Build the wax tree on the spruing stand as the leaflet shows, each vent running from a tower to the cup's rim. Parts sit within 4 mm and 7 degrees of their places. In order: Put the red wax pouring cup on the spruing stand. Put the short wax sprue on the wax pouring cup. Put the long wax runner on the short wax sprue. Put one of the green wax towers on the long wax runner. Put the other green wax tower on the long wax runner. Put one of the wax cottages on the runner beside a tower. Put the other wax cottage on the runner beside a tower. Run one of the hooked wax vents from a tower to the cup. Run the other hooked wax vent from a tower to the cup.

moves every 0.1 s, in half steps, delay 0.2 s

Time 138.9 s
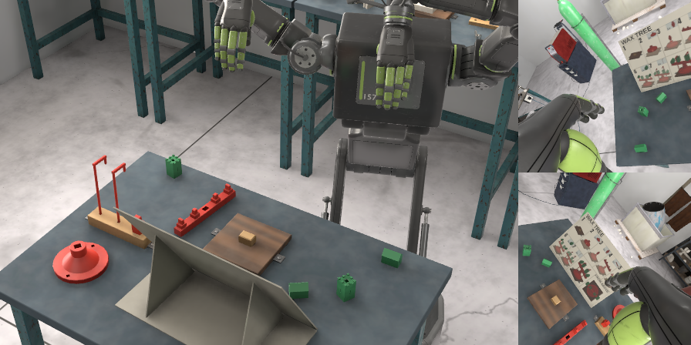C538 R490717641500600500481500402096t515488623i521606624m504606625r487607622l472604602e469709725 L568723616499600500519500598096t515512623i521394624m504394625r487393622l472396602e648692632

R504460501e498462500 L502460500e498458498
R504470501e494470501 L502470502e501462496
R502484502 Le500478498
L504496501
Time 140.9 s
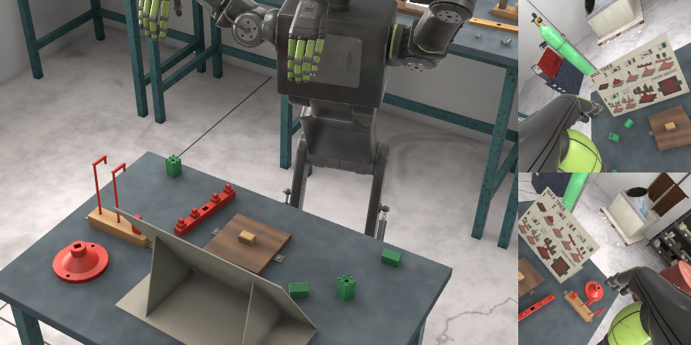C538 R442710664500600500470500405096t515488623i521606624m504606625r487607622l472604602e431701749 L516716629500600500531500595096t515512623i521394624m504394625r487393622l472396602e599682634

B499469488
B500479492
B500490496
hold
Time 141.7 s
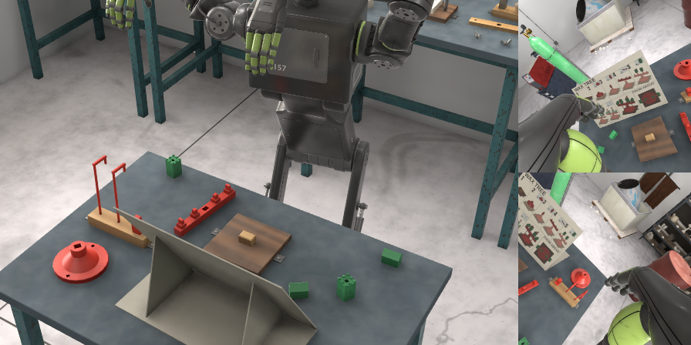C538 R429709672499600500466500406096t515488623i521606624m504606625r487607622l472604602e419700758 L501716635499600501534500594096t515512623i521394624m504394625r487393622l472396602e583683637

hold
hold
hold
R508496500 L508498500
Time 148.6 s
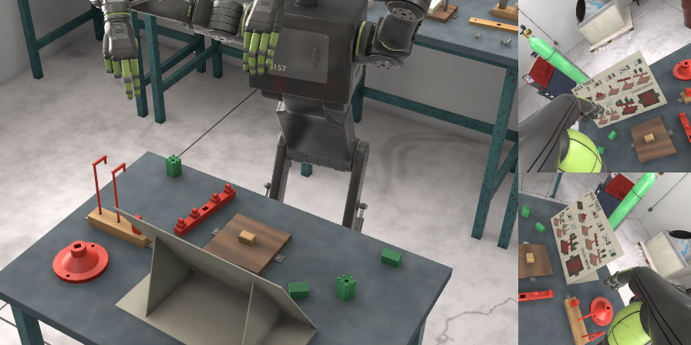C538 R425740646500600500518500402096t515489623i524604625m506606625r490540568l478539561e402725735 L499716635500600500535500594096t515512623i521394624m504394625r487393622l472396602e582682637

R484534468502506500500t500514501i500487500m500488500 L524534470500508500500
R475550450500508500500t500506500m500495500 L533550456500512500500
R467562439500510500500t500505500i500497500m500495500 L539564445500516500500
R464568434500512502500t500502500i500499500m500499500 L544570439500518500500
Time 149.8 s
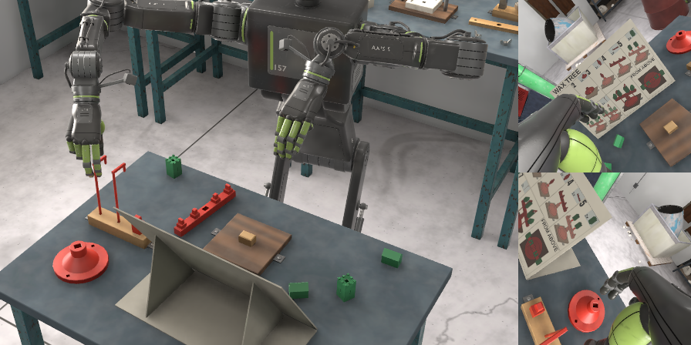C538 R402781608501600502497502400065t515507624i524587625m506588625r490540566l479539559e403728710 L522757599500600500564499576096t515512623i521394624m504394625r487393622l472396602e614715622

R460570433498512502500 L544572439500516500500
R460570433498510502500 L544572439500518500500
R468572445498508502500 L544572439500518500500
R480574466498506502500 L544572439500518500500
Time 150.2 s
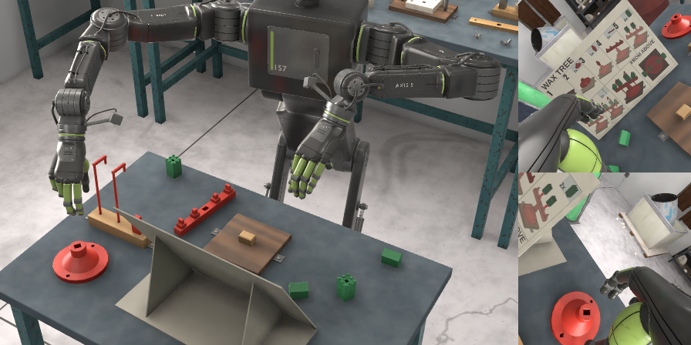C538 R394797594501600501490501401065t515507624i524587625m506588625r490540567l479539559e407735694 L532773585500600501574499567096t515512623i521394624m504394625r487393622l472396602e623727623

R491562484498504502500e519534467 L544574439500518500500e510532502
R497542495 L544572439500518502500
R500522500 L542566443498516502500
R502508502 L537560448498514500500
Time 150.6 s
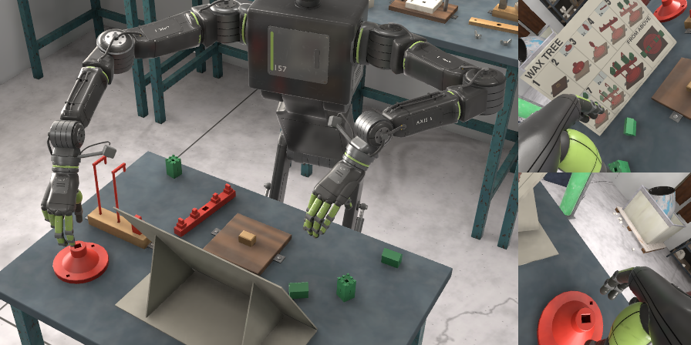C538 R392809590500600501488501401065t515507624i524587625m506588625r490540567l479539559e411742686 L540787573500600501581499558096t515512623i521394624m504394625r487393622l472396602e626735624

L528546459498512500500
L519532473500510500500
L511516488
hold
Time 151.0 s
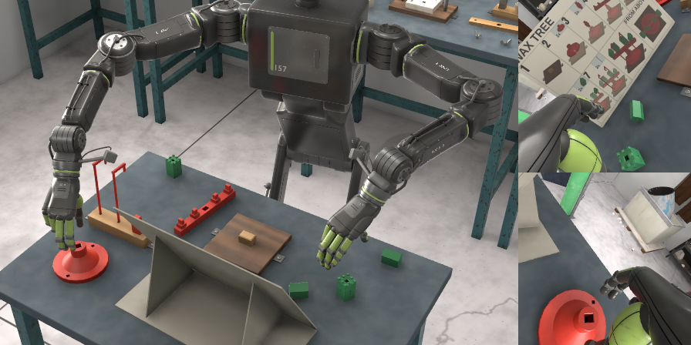C538 R392810590500600500488500401065t515507624i524587625m506588625r490540567l479539559e411743686 L546798563500600501586500551096t515512623i521394624m504394625r487393622l472396602e625741623

L500498502498500500500
hold
hold
hold
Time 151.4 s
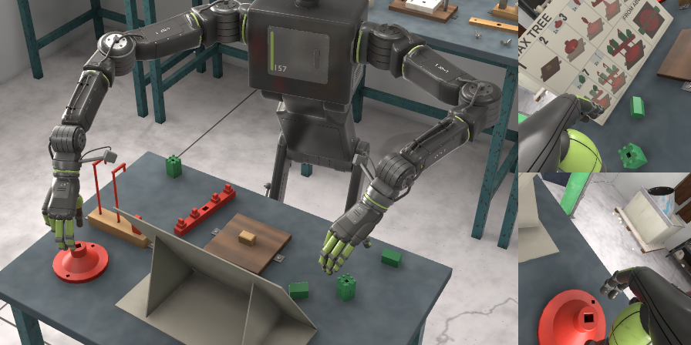C538 R392810590500600500488500401065t515507624i524587625m506588625r490540567l479539559e411743686 L546799562500600500587500550096t515512623i521394624m504394625r487393622l472396602e624742623

hold
L501496504
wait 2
R502500502t500501500i500498500m500499500
R502510502t500505500i500494500m500495500
R504522501
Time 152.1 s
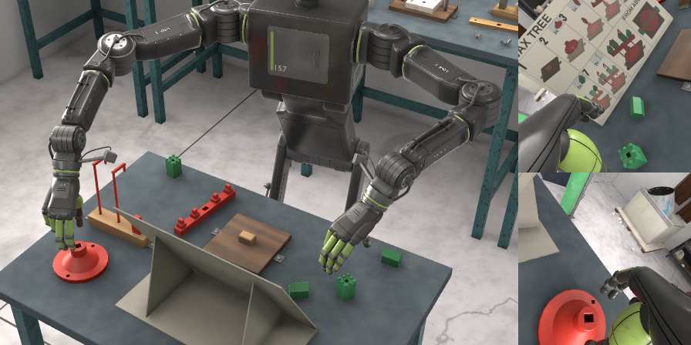C538 R392810590500600500488500401065t515507624i524587625m506588625r490540567l479539559e411743686 L546799563500600500587500550096t515512623i521394624m504394625r487393622l472396602e625742623

R504530501t500505500i500495500m500495500
R502532500t500504500i500495500m500495500
R502528502t500504500i500495500m500495500
R502520502t500504500i500495500m500495500
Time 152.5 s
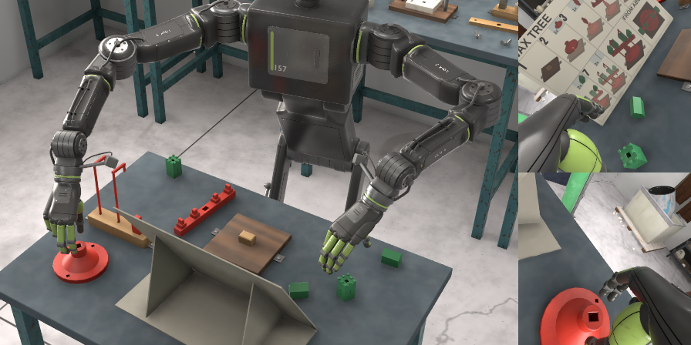C538 R392816590500600501488501401054t515512624i524580625m506582625r490540567l479539559e412747685 L546799563500600500587500550096t515512623i521394624m504394625r487393622l472396602e625742623

R502510502t500504500i500495500m500495500
Rt500504500i500495500m500495500
Rt500504500i500495500m500495500
Rt500504500i500495500m500495500
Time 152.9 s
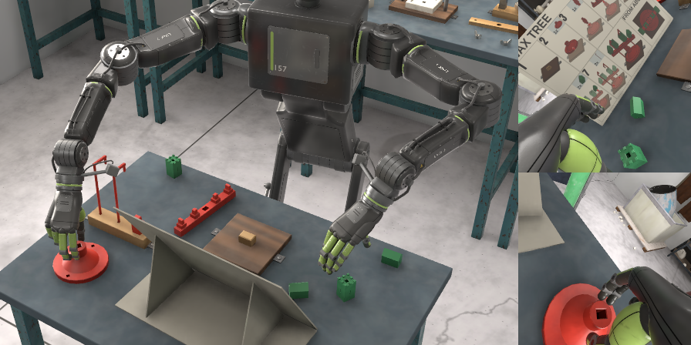C538 R392820590500600500488500401043t515517624i524574625m506576625r490540567l479539559e413749684 L546799563500600500587500550096t515512623i521394624m504394625r487393622l472396602e625742623

Rt500504500i500495500m500495500
Rt500504500i500501500m500495500
Rt499500500i500501500m500495500
Rm500497500
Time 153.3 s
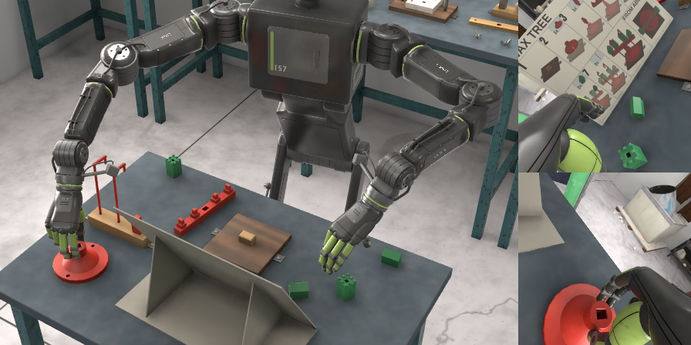C538 R392820590500600500488500401034t515521625i524570626m506569626r490540567l479539559e413749684 L546799563500600500587500550096t515512623i521394624m504394625r487393622l472396602e625742623

Rt500510498i499493499m500496498r500500498l500500499
Rt501518496i499490498m500493497r500500497l500500497
Rt501514497i499492498m500494497
Rt502516496i499492498m500493497r500500497l501500497
Rt502519496i499491498m500492497r500500497
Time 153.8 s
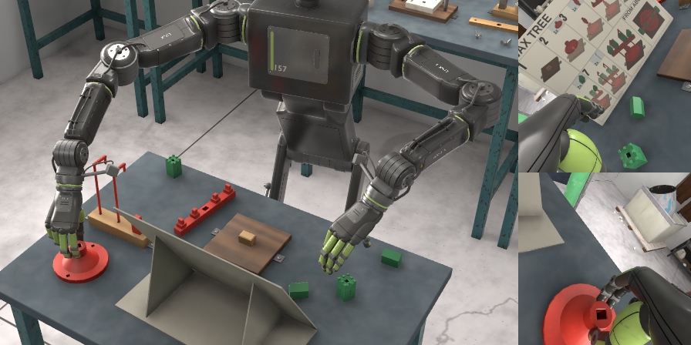C538 R392820590500600500488500401031t515522624i524569625m506567625r490540564l479539557e412749684 L546799563500600500587500550096t515512623i521394624m504394625r487393622l472396602e625742623

Rt502520495i499490498m500491497r500500497l501501498
Rt502521495r500500497l500501498
R502496502i498489497l500500498
Rt502521494m500490496r500501497l500500498
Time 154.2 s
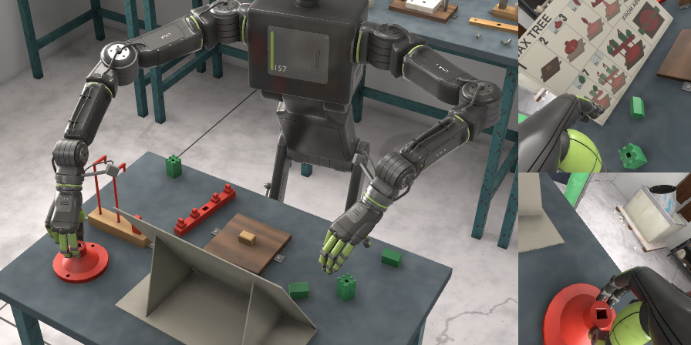C538 R392820590500600500488500401030t515523624i524569625m506567625r490540560l479540554e412749684 L546799563500600500587500550096t515512623i521394624m504394625r487393622l472396602e625742623

Rt502522494i498488497l500501498
Rr500501498
Rt502523494r500501498l500501499
R501486504t502524493m499489496l500501499
R501468504i498487497r499501499
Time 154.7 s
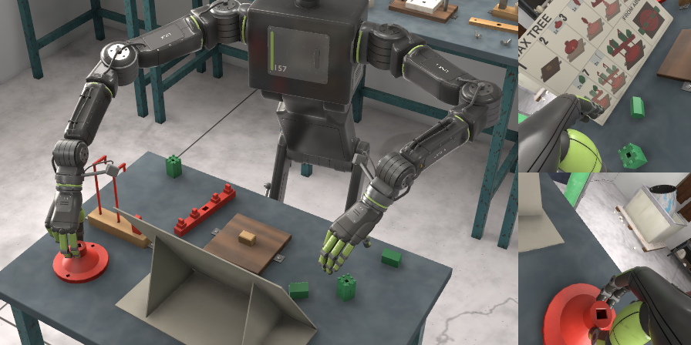C538 R392820590500600501488501401030t515523624i524569625m506567625r490541557l478541551e412749684 L546799563500600500587500550096t515512623i521394624m504394625r487393622l472396602e625742623

R502448502t503526492i498486496m499488495r499502499
R504428501t503527491i498485496e497460506 L501496504
R506418503
R505414505
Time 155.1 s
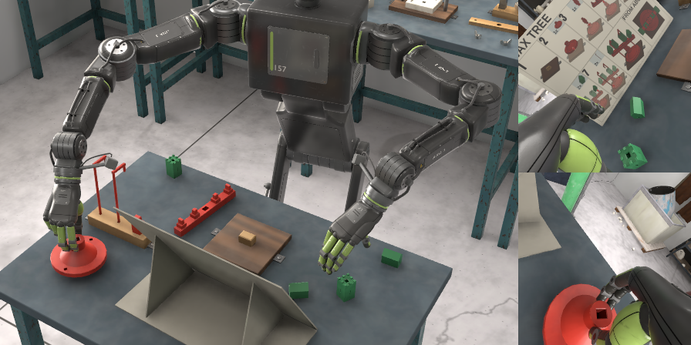C538 R392811590500600500488500401030t515523624i524569626m505567625r490543556l478542551e411743686 L546799563500600500587500550096t515512623i521394624m504394625r487393622l472396602e625742623

R517418509500502500500
R530416514500508500500
R551426522500514500500e493444527
R573440531500520500500e495442527
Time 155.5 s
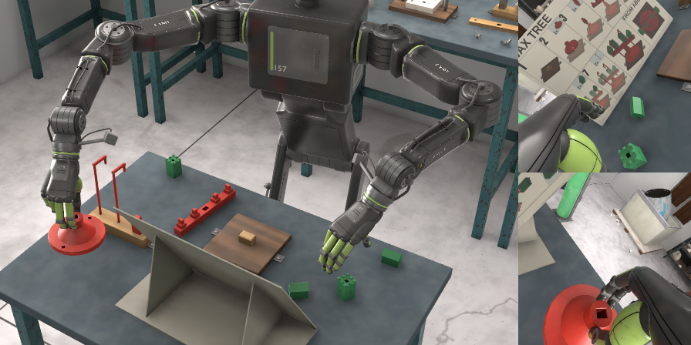C538 R396791592499600500483500401030t515524624i524569626m505567625r490543556l478542551e409734690 L546799563500600500587500550096t515512623i521394624m504394625r487393622l472396602e625742623

R590458538500524498500e499446526
R600468542500528498500
R604476541502530498500
R607482537502530498500
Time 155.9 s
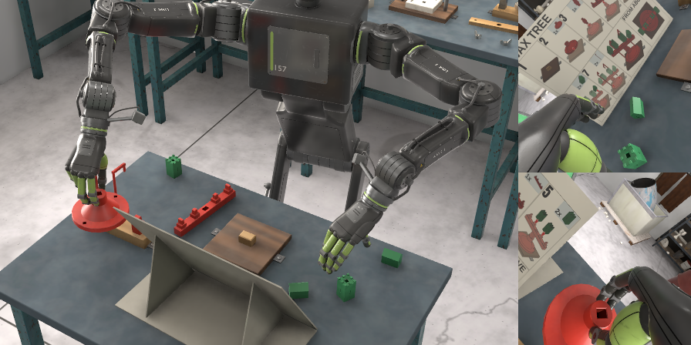C538 R412784598499600499468499405030t515524624i524569626m505567625r490543556l478542551e408722698 L546799563500600500587500550096t515512623i521394624m504394625r487393622l472396602e625742623

R608490533500530498500
R610496530500532498500e530468461
R612502522500532500500e544468439
R611512516502532500500e553478427
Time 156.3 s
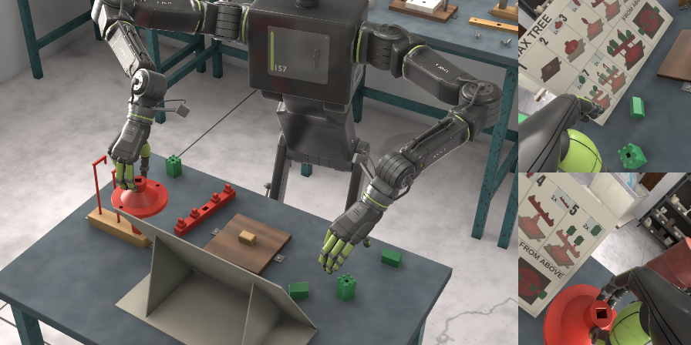C538 R438781606500600499445499417030t515524624i524569626m505567625r490543556l478542551e412715694 L546799563500600500587500550096t515512623i521394624m504394625r487393622l472396602e625742623

R610522509502532498500e563488419
R607528505500530498500e574496415
R604532500500530500500e580506414
R604534498500530500500e588516413
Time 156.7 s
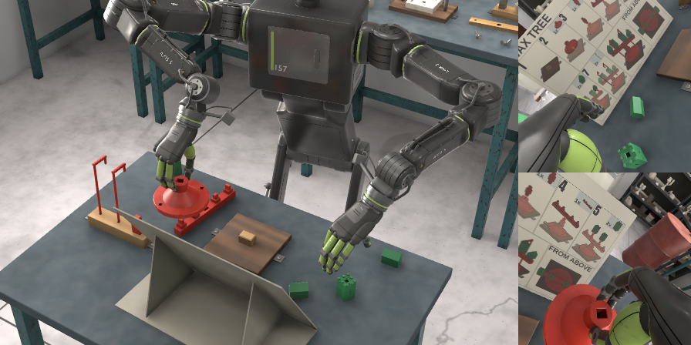C538 R462787607500600498427499431030t515524624i524569626m505567625r490543556l478542551e425711678 L547799563500600500587500550096t515512623i521394624m504394625r487393622l472396602e625742623

R603536496500530500500e593524420
R603538496500528498500e600530428
R584546496500524498500
R555558501500516500500
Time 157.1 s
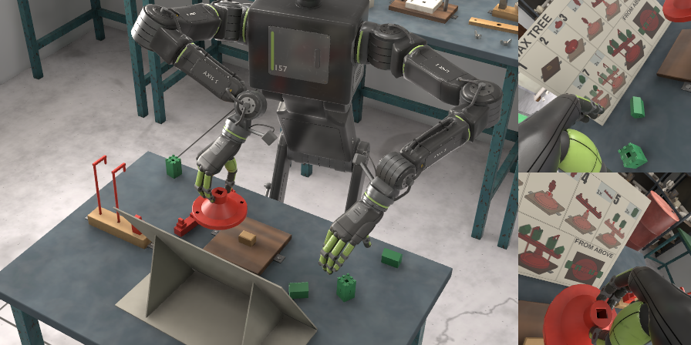C538 R485796606500600499414499448030t515523624i524569626m505567625r490543556l478542551e445715660 L547799563500600500587500550096t515512623i521394624m504394625r487393622l472396602e625742623

R526560503500508500500
R506548501e505554485
R498528502e493542493
hold
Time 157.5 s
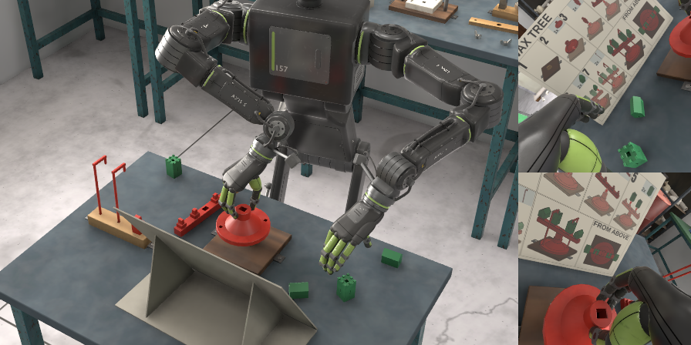C538 R490807605499600499412499453030t515524624i524569626m505567625r490543556l478542551e453726654 L547799563500600500587500550096t515512623i521394624m504394625r487393622l472396602e624742623

R500496502498500500500t502526492i498484495
L502498502
R501496504
hold
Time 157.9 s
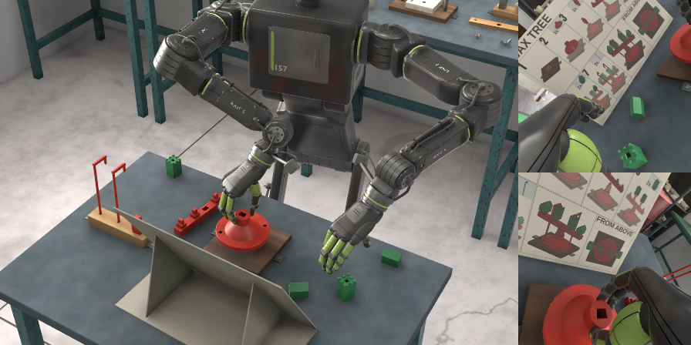C538 R490808605500600498411499453030t515523624i523569625m505567625r490543556l478542551e452728654 L547799563500600500587500550096t515512623i521394624m504394625r487393622l472396602e625742623

R504498503
R514500503498498502500
R518506503495496503500
R511512504
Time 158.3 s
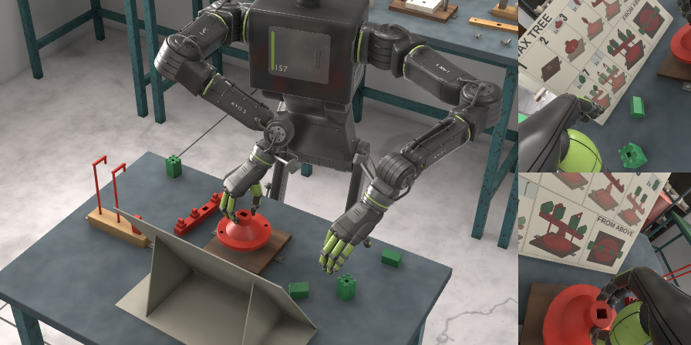C538 R492809605499600497412498453030t515523624i523569625m505567625r490543556l478542551e454728653 L546799562500600500587500550096t515512623i521394624m504394625r487393622l472396602e624742623

R504518503
R497520504
R497520504
R499518504
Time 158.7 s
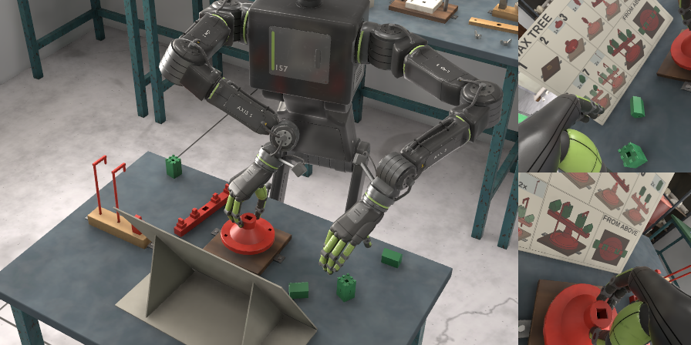C538 R493813605498600496412497452030t515523624i523569625m505567625r490543556l478542551e455731652 L547799562500600500587500550096t515512623i521394624m504394625r487393622l472396602e624742623

R499512504e498524498
Re496518499
hold
hold
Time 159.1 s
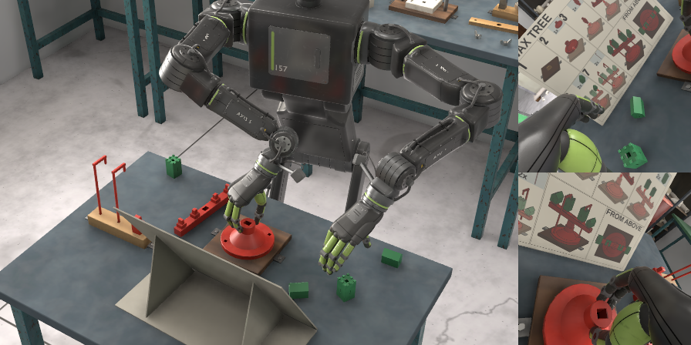C538 R493815605498600496412497452030t515523624i523569625m505567625r490543556l478542551e455734652 L546799563500600500587500550096t515512623i521394624m504394625r487393622l472396602e624742623

Rt501520495i499488497m501491497
R501496504t500507499i500496499m500497499
Rt500499500i500501500m500501500
R501494504t500497500i499503500m499503500
Rt500495500i499504500m500504500
R500492502t500487500i500512500m500514500r500498504l501498502
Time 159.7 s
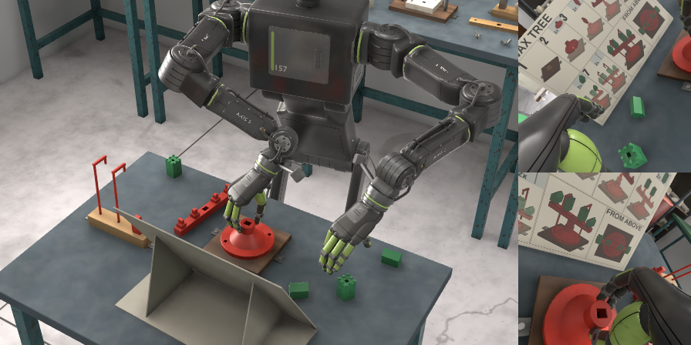C538 R493815606498600496412497452035t515521624i524573626m505571625r490543556l478542551e455734652 L547799562500600500587500550096t515512623i521394624m504394625r487393622l472396602e625742623

R500478502t500490500i500513499m501515499r500499504l500499503
R493462503t500494500i500507500m501509500r500498507l501498506
R475452505500496500500i500501500m501501500l500500504
R450452506504490503500i500497500r500500503l500500502e455462524
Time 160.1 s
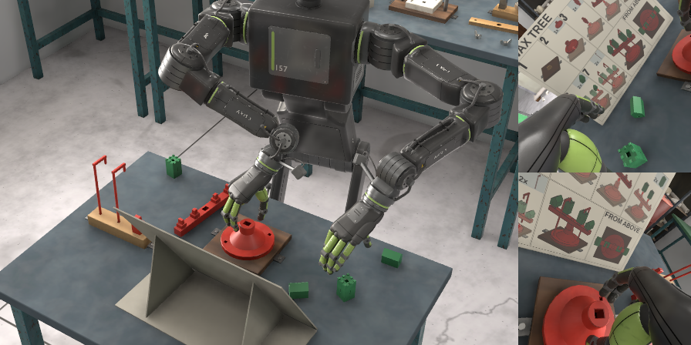C538 R492810605498600496413497452058t515511624i523585625m506584625r490541562l479540556e454732653 L547799562500600500587500550096t515512623i521394624m504394625r487393622l472396602e625742623

R419468509506482503500r500500502l500500502e436464534
R398488511507478503500r500500502e422476544
R387498513507476505500e419486551
R388500511507476505500r500500502l500500501e422490556
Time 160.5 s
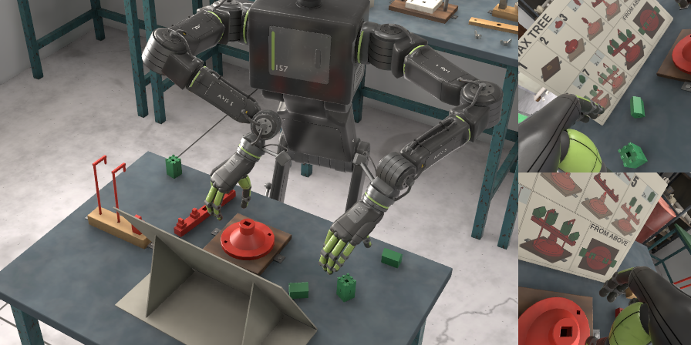C538 R477805607496600500419497442056t515511624i523582625m506583625r490541564l478540558e440724660 L547799563500600500587500550096t515512623i521394624m504394625r487393622l472396602e624741623

R390500511507476505500e427494559
R390498511507476505500e433494562
R390500511507476505500
R390498511507476505500l501499501e435518571
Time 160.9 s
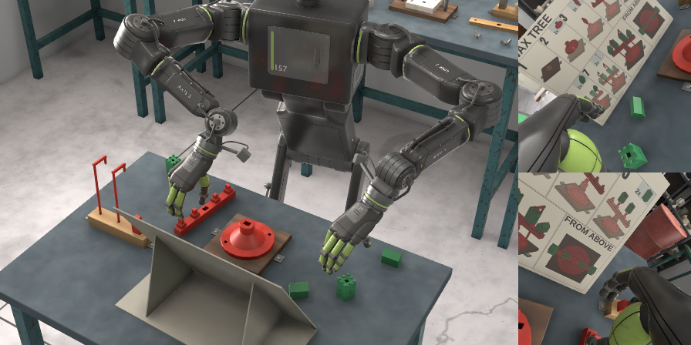C538 R453805609492600505431497428056t515511624i523582625m506583625r490541566l478540559e424722673 L547799563500600500587500550096t515512623i521394624m504394625r487393622l472396602e625742623

R398500511507478503500e445526565
R408500511506482503500e459518555
R431498507503486505500e472514541
R458498504502490502500e481520527
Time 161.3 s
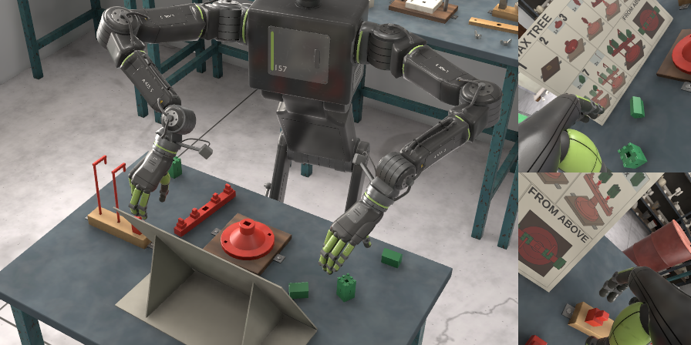C538 R430805611488599508443500418056t515511624i523582625m506583625r490540566l479539560e412726688 L546799563500600500587500550096t515512623i521394624m504394625r487393622l472396602e625742623

R481498502e489516514
hold
R502498502500500502500
R502496502
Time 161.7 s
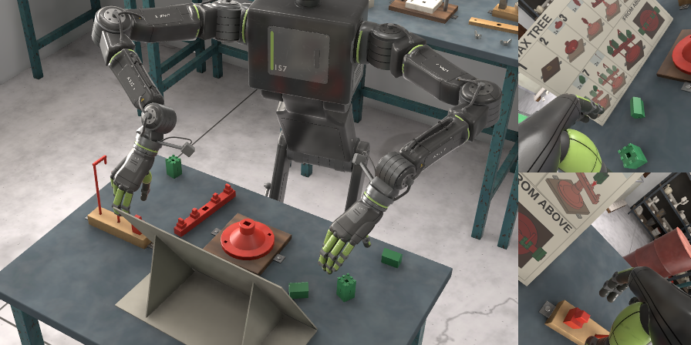C538 R424805611486599509447500415056t515511624i523582625m506583625r490540566l479539560e409728692 L546799563500600500587500550096t515512623i521394624m504394625r487393622l472396602e625742623

R502498502t500505500i500495500m500495500
R502510498
R505524497t500505500i500495500m500495500
R505532497502500502500t500504500i500495500m500495500
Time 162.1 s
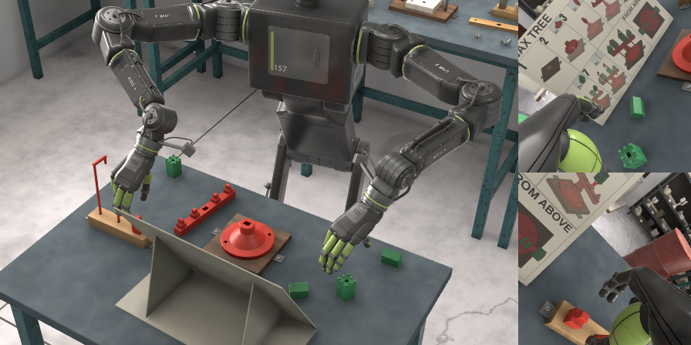C538 R425806611485599509447500415049t515514624i523578625m506579625r490540566l479539560e409729691 L546799563500600500587500550096t515512623i521394624m504394625r487393622l472396602e625742623

R502536500t500504500m500495500
R502536502t500504500i500495500m500495500
R501534504t500504500i500496500m500495500
R500528502t500504500i500496500m500495500
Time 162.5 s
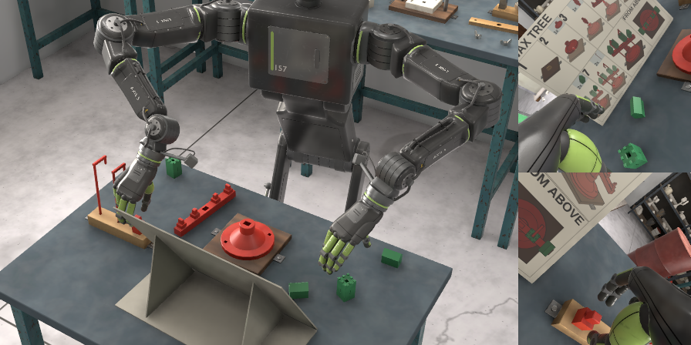C538 R425814610484598510447500415039t515519624i523573625m506573625r490540566l479539560e410733688 L546799562500600500587500550096t515512623i521394624m504394625r487393622l472396602e624742623

R500522502t500504500i500496500m500495500
R500512502t500504500i500496500m500495500
Rt500504500i500496500m500495500
Rt500504500i500496500m500495500
